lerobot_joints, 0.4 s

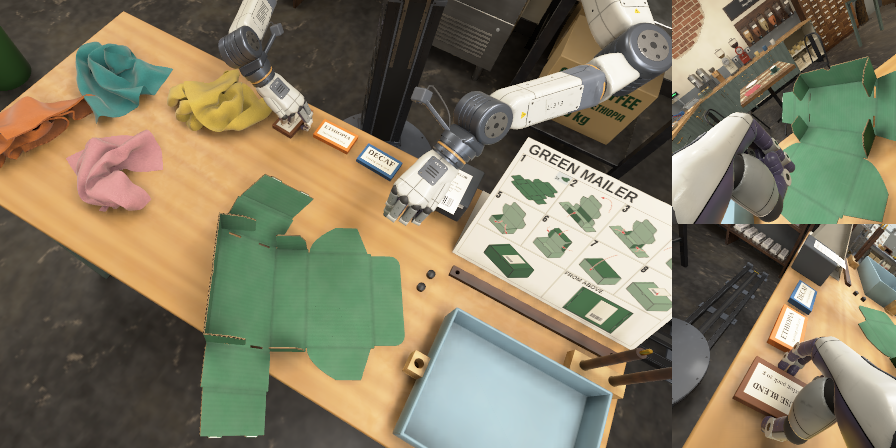R joints -27 27 24 119 70 -88 -58, 288 -316 16, -11 7 -99, 53 85 0, 60, tips 15 10 125, 24 84 125, 7 84 125, -10 42 56, -22 42 51. L joints 75 16 -85 83 47 -40 44, 641 -110 203, 18 -27 -95, -75 58 -31, 0, tips 21 -44 80, 18 -48 125, 6 -43 74, -10 -41 66, -22 -39 60. Torso joints 744. Base. Camera 997 -247 884, -43 5 -90, -3 100 7
{"right_j1.pos": -26.8, "right_j2.pos": 26.9, "right_j3.pos": 23.6, "right_j4.pos": 119.1, "right_j5.pos": 70.1, "right_j6.pos": -87.8, "right_j7.pos": -58.3, "right_grip.pos": 62, "right_thumb_x.pos": 15.5, "right_thumb_y.pos": 9.7, "right_thumb_z.pos": 124.6, "right_index_x.pos": 23.9, "right_index_y.pos": 84.5, "right_index_z.pos": 125.5, "right_middle_x.pos": 6.8, "right_middle_y.pos": 84.2, "right_middle_z.pos": 124.9, "right_ring_x.pos": -10.0, "right_ring_y.pos": 42.5, "right_ring_z.pos": 56.1, "right_little_x.pos": -21.8, "right_little_y.pos": 41.5, "right_little_z.pos": 50.7, "left_j1.pos": 75.4, "left_j2.pos": 16.1, "left_j3.pos": -84.8, "left_j4.pos": 83.0, "left_j5.pos": 46.6, "left_j6.pos": -40.2, "left_j7.pos": 43.6, "left_grip.pos": 0, "left_thumb_x.pos": 21.1, "left_thumb_y.pos": -44.3, "left_thumb_z.pos": 80.3, "left_index_x.pos": 17.6, "left_index_y.pos": -47.8, "left_index_z.pos": 124.5, "left_middle_x.pos": 6.3, "left_middle_y.pos": -43.4, "left_middle_z.pos": 74.1, "left_ring_x.pos": -9.6, "left_ring_y.pos": -40.7, "left_ring_z.pos": 65.7, "left_little_x.pos": -22.3, "left_little_y.pos": -38.9, "left_little_z.pos": 60.2, "t1.pos": 744.3, "forward.pos": 0.0, "left.pos": 0.0, "turn_left.pos": 0.0}

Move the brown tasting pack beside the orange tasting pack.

{"right_j1.pos": -26.8, "right_j2.pos": 27.2, "right_j3.pos": 23.9, "right_j4.pos": 119.7, "right_j5.pos": 70.3, "right_j6.pos": -88.2, "right_j7.pos": -57.7, "right_grip.pos": 79, "right_thumb_x.pos": 15.4, "right_thumb_y.pos": 2.9, "right_thumb_z.pos": 124.7, "right_index_x.pos": 23.9, "right_index_y.pos": 90.9, "right_index_z.pos": 125.4, "right_middle_x.pos": 5.9, "right_middle_y.pos": 96.0, "right_middle_z.pos": 124.9, "right_ring_x.pos": -9.9, "right_ring_y.pos": 40.1, "right_ring_z.pos": 62.2, "right_little_x.pos": -21.2, "right_little_y.pos": 38.6, "right_little_z.pos": 57.3, "left_j1.pos": 75.4, "left_j2.pos": 16.1, "left_j3.pos": -84.8, "left_j4.pos": 82.9, "left_j5.pos": 46.7, "left_j6.pos": -40.1, "left_j7.pos": 43.6, "left_grip.pos": 0, "left_thumb_x.pos": 21.4, "left_thumb_y.pos": -44.1, "left_thumb_z.pos": 79.8, "left_index_x.pos": 17.2, "left_index_y.pos": -47.2, "left_index_z.pos": 124.5, "left_middle_x.pos": 6.1, "left_middle_y.pos": -43.0, "left_middle_z.pos": 74.6, "left_ring_x.pos": -9.6, "left_ring_y.pos": -40.7, "left_ring_z.pos": 65.7, "left_little_x.pos": -22.3, "left_little_y.pos": -38.9, "left_little_z.pos": 60.1, "t1.pos": 744.4, "forward.pos": -0.1, "left.pos": 0.0, "turn_left.pos": 0.0}
